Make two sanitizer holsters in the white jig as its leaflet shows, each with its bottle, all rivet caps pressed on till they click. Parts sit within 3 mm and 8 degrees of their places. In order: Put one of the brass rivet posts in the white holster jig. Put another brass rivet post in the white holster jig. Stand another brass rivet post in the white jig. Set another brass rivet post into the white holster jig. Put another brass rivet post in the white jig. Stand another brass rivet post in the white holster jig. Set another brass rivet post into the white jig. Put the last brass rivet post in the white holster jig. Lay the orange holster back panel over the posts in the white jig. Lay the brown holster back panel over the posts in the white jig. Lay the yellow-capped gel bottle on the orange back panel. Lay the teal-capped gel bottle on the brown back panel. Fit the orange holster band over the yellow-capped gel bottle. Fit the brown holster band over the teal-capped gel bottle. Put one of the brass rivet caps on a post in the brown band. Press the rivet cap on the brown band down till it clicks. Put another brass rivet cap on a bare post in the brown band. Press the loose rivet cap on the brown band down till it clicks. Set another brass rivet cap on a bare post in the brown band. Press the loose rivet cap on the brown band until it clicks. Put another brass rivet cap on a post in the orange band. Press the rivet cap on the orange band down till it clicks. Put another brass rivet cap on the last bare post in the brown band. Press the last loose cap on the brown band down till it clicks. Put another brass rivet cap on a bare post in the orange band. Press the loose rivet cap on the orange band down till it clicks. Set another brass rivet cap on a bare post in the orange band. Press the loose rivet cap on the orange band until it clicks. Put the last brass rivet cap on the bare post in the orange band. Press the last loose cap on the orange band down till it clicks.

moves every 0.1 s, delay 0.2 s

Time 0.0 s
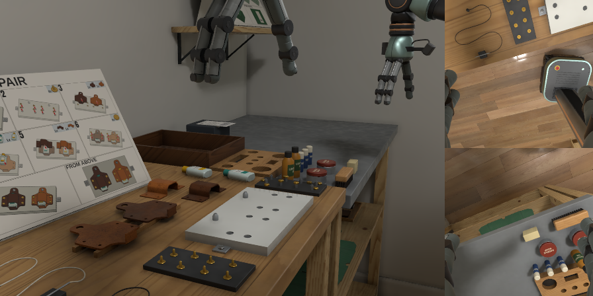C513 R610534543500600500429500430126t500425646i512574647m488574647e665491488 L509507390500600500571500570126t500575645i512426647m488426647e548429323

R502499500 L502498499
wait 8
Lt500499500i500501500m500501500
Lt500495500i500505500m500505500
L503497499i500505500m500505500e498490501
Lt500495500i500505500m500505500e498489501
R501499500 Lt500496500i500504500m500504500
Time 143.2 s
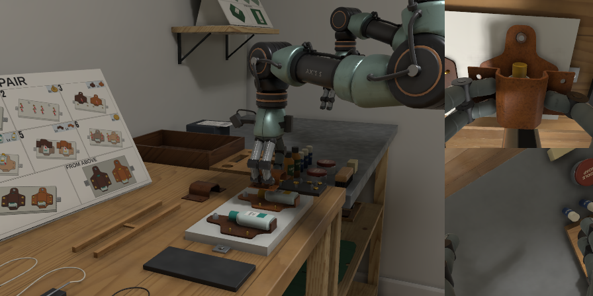C513 R588544589500600500422500437126t500425646i512574647m488574647e637501529 L525568469500600500543500590042t500531630i512472631m488472631e573511406

hold
hold
hold
hold
L497503500
L493508500500499501500
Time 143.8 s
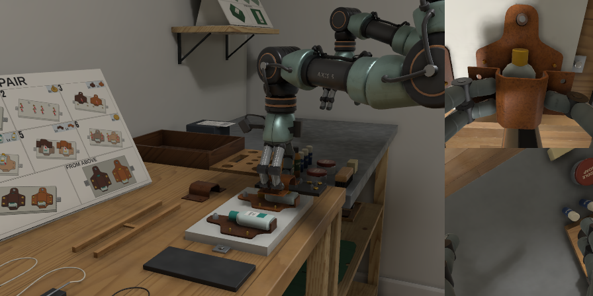C513 R587544590500600500422500437126t500425646i512574647m488574647e637501529 L528569468501600500543500590042t500531630i512472631m488472631e576510405

L494510500
L498509500
L501507500
L502505500
L501504500
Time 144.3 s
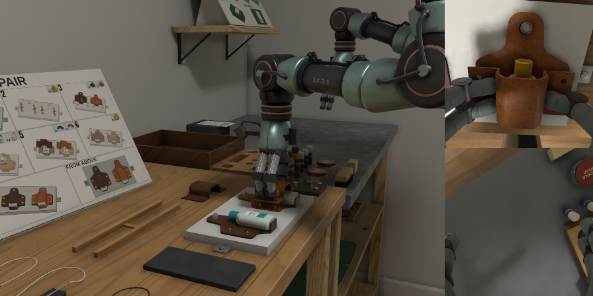C513 R587544589500600500422500437126t500425646i512574647m488574647e637501529 L525573468500600500543500591042t500531630i512472631m488472631e574510405

L500503499
L500503499
L501502499
L501501499
hold
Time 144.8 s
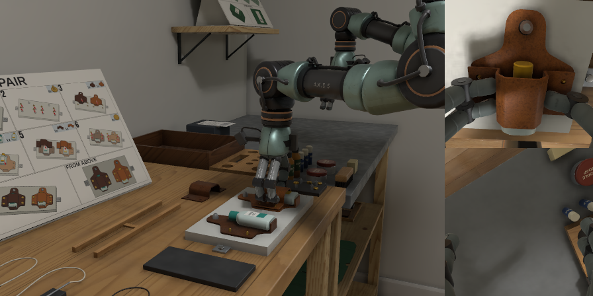C513 R587544589500600500422500437126t500425646i512574647m488574647e637501529 L525576468500600500543500590042t500531630i512472631m488472631e575510406

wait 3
L500500499
hold
hold
Lt500496499i500503499m500503499
Lt500499500i500501500m500501500
Lt500501500i500499500m500499500
Lt500502500i500498500m500498500
Lt500503501i500497500m500497500
Lt500503502i500496501m500496501
Lt500503502i500496501m500496501
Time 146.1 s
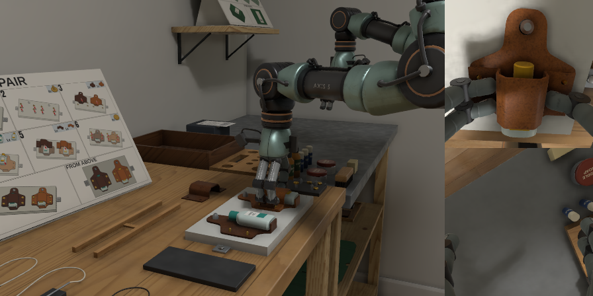C513 R587544590500600500422500437126t500425646i512574647m488574647e637501529 L526577468500600500543500590045t500533630i512471631m488471631e575510406

Lt500503502i500496501m500496501
Lt500503502m500497501
L501497500t500503502
L501493499
L501486499i500499501m500499501
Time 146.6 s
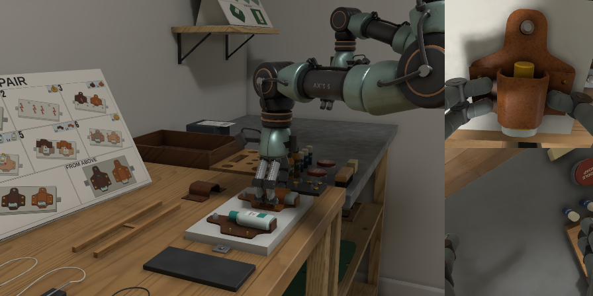C513 R587544589500600500422500437126t500425646i512574647m488574647e637501529 L525576468500600500543500590052t500535631i512467632m488467632e575510406

L500480500t500498499i500500501m500500501
L497478503m500501500
L492478506t500497499i500501500
L483483512500501499500
L475489518500502499500
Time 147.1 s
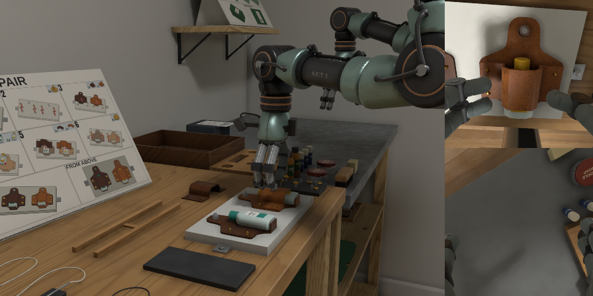C513 R587544589500600500422500437126t500425646i512574647m488574647e637501529 L524568469500600500543500590053t500536632i512466633m488466633e574510405

L467494523500502500500
L463498527500503500500
L460499529500503500500
L461499529500503501500
L464500526500503501500
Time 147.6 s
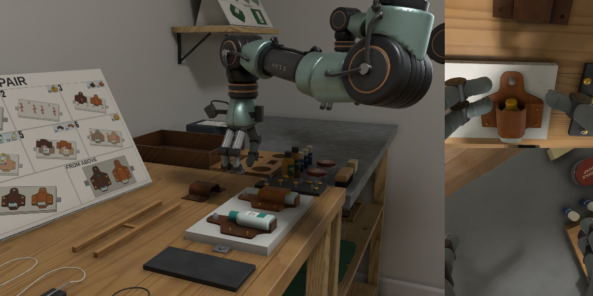C513 R587544590500600500422500437126t500425646i512574647m488574647e637501529 L508564481501600500546500589051t500535632i512466633m488466632e559511416

L468501523
L476505517
L487508509
L496506503
hold
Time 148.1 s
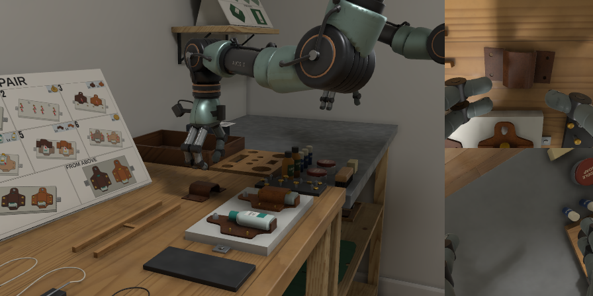C513 R587544590500600500422500437126t500425646i512574647m488574647e637501529 L491566493501600499549500587051t500535632i512466633m488466632e544507433

L502499499500501500500
L501499499
hold
L500500500
L500504500
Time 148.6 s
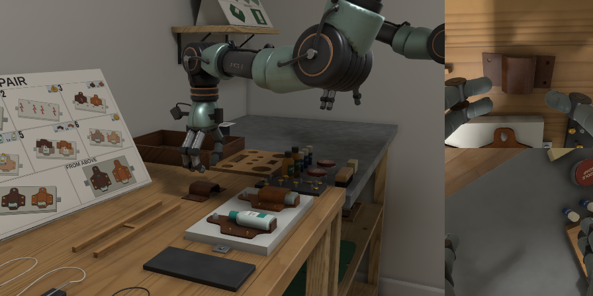C513 R587544589500600500422500437126t500425646i512574647m488574647e637501529 L490567493500600500550500587051t500535632i512466633m488466632e543507434

L500509499
L500513499
L499516500
L499517500
L500516499
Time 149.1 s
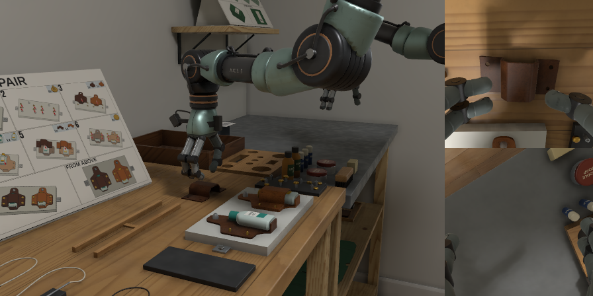C513 R587544589500600500422500437126t500425646i512574647m488574647e637501529 L490571493501600499550500587051t500535632i512466633m488466632e543507435

L501514499
L502510499
L501507499
L501505499
hold
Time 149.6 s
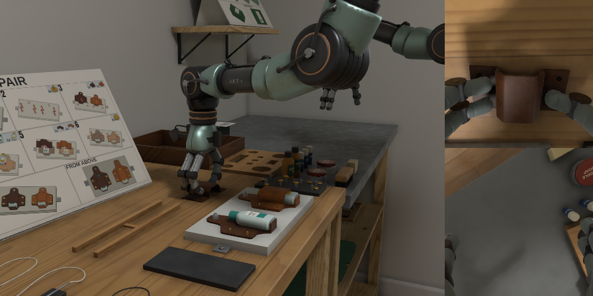C513 R587544590500600500422500437126t500425646i512574647m488574647e637501529 L490580494501600500550500587051t500535632i512466633m488466632e543506436

hold
hold
Lt500496498i500505498m500505498
hold
hold
Lt500503501i500505499m500506499
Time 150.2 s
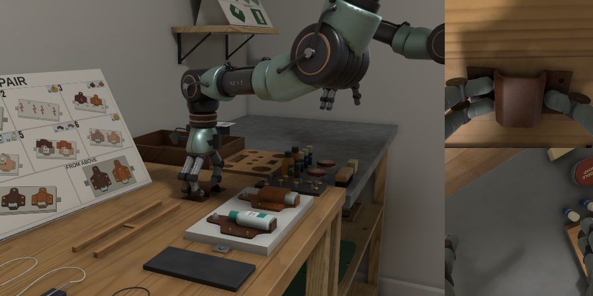C513 R587544589500600500422500437126t500425646i512574647m488574647e637501529 L490581494500600500550500587046t500532630i512469632m488469631e543506437

Lt500501501i500502499m500502499
Lt500498500i500502499m500502499
Lt500495499
L501496500t500495498i500502500m500502500
L501491499
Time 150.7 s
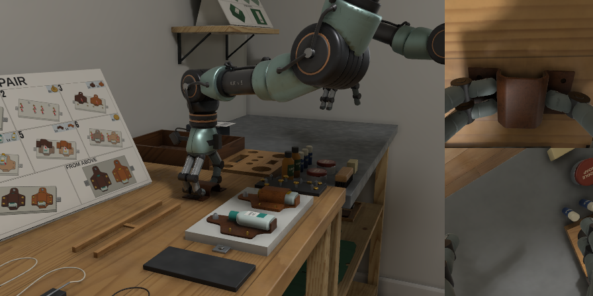C513 R587544589500600500422500437126t500425646i512574647m488574647e637501529 L490581494500600500550500587044t500533631i512472630m488472630e543506437

L501483499
L502476496t500496498i500505499m500505499
L504473491
L508475482
L512484470500499500500
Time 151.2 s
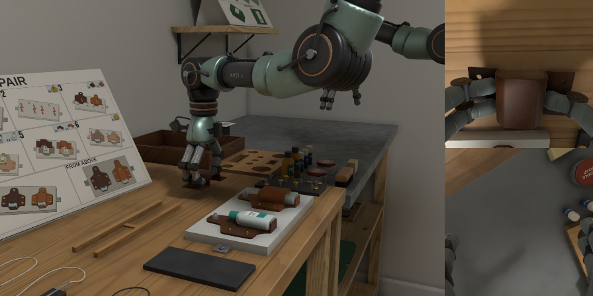C513 R587544590500600500422500437126t500425646i512574647m488574647e637501529 L490575493500600500550500587042t500531630i512472631m488472631e543507435

L517492459500498500500
L520497452500498500500
L520499451500498500500
L520499450500498500500
L521499449500498499500
